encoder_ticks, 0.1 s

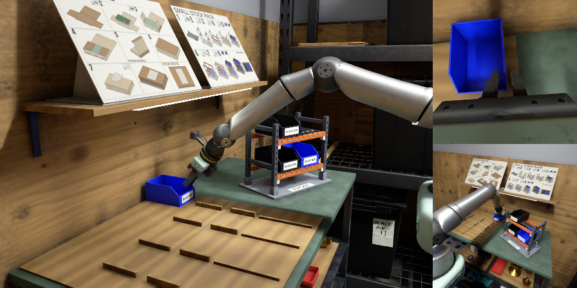R joints 8 66 18 66 -51 16 40, 836 21 900, 62 0 -79, 0 -100 -1, 22. Torso joints 595. Base. Camera 176 1080 1319, 45 -86 -22, -89 -46 0
2138,2794,2257,2797,1466,2235,2499,22,595,0,0,2048

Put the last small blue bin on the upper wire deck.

2138,2794,2257,2796,1466,2235,2499,1,595,0,0,2048
